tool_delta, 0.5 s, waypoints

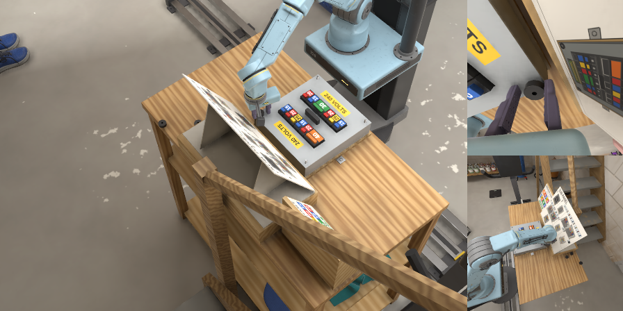R -25 1530 1130, -1 100 0, -93 -1 -37, 37. Base. Camera 1613, -5 84 54, 100 6 0

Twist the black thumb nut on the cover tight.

R512501500500501420500 B500500500
